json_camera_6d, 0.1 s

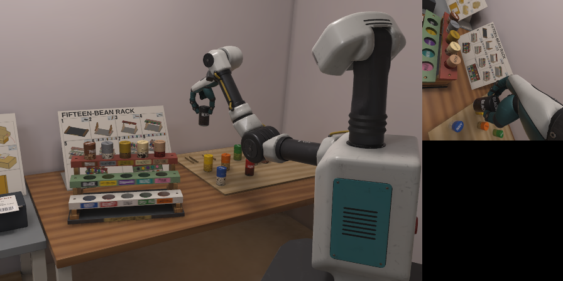R -27 -109 1439, 7 86 50, -88 -17 43, 32, tips 15 21 124, 24 67 125, 6 69 125, -10 42 56, -22 42 51. Base. Camera 612, 4 -96 -28
{"arm": {"position": [-0.027, -0.109, 1.439], "rotation": [-0.461, 0.472, -0.751, -0.884, -0.173, 0.434], "gripper": 0.032, "thumb": [0.015, 0.021, 0.124], "index": [0.024, 0.067, 0.125], "middle": [0.006, 0.069, 0.125], "ring": [-0.010, 0.042, 0.056], "little": [-0.022, 0.042, 0.051]}, "base": [0.000, 0.000, 0.000]}

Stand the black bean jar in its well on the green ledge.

{"arm": {"position": [-0.029, -0.109, 1.440], "rotation": [-0.461, 0.474, -0.750, -0.884, -0.171, 0.435], "gripper": 0.017, "thumb": [0.016, 0.040, 0.120], "index": [0.022, 0.057, 0.123], "middle": [0.006, 0.062, 0.122], "ring": [-0.010, 0.043, 0.056], "little": [-0.021, 0.041, 0.051]}, "base": [0.017, 0.001, 0.092]}
